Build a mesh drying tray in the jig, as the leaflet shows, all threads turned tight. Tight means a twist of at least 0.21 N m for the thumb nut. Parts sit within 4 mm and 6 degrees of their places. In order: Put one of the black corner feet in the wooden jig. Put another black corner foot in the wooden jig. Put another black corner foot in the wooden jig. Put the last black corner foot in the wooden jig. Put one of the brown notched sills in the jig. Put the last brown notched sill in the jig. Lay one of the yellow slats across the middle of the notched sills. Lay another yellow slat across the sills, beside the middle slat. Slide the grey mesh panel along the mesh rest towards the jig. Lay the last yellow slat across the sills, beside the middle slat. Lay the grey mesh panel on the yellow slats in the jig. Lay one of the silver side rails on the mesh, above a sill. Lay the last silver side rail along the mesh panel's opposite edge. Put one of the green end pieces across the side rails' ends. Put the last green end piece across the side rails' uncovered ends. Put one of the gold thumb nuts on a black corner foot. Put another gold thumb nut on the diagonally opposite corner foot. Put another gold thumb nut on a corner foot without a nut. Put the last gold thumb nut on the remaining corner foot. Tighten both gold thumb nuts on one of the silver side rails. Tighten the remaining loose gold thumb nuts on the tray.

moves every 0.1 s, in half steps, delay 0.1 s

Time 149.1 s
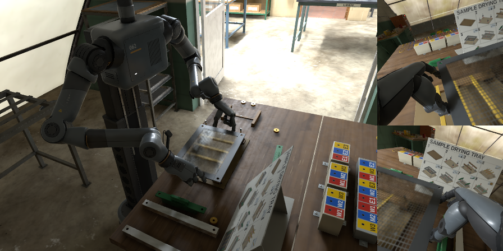C535 R487686436517593533585503447053t516499625i528594626m506544570r487541562e370633449 L526685511485593466406497535049t516498624i528409626m506456567r487459559e490637626

R505498506t501500500i500499500 L497498499t501504500i500497500m500500503r500501503 B500500492
Rt501504500i500495500m500500499r500501499 Lm500500503r500501503
Rt501506501i499493501m500500497r500500497 L499498498i500498500m500500503r500500503
R503500505t501504500i500496500r500500497 Lr500500502
Rt501500500i500499500m500500497r500500497 Li501500500
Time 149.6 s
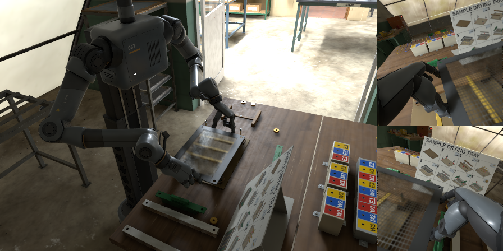C535 R485686435518593532584503445048t516502625i528591626m506544569r487541562e368633451 L526685509484593466407497537054t516502624i528406625m506456571r487459563e493637624

Rt500497500i500502500r500501498 Lt501500500i500501500
Rt500496499i500503500r500501500 Lr500500499
Rt500496499i500503500m500500502r500500502 Lm500500499
Rt501497499m500500503r500499503 Li500499500
Ri500502500m500500503r500499503 Lt501501500
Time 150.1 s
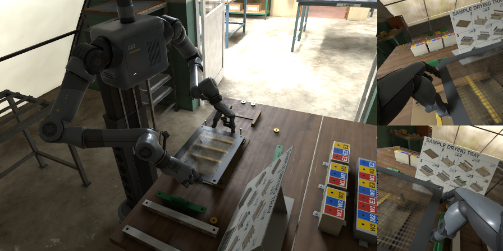C535 R485686435518593532584503445053t516500624i528594626m506544568r487541561e368633451 L525685509484593466407497537054t516501624i528407625m506456571r487459563e493637624

Rt501498500m500500503 Li500498500m500500501r500500501
R500500504500500500500r500500502 L500502504500500500500
R501500511t501498500m500500502r500500502 L499504512t501500500i500501500
R504502527t501500500i500499500 L501504524t501497500i500504500m500500499r500500499
R508502543t501503500i500497500m500500499r500500499 L504504540t501495500i500505500m500500497r500500497
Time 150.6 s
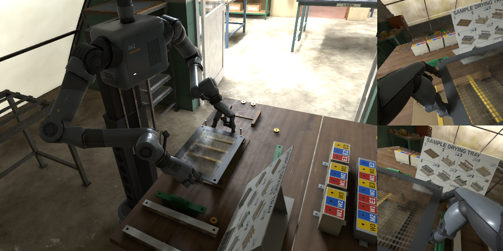C535 R485686436518593532583503445056t516497624i528595626m506544572r487540564e368634451 L526686510484593466407497537055t516502624i528405626m506456572r487459564e492637625

R509504560t501505501i500496500m500500497r500500497 L507504559t501497500
R513508576t501503500i500498500 L510506575t501501500i500500501m500500497r500499498
R515512589t501500500i500501500m500500497r500501498 L511510586i500498500m500500499e476438561
R514514591500498500500t500498500m500500499 L511514590499500498500t500503500i500497500e475434557
R515518584i500502500m500500501r500500501 L511518581t500503500m500500502r500501502
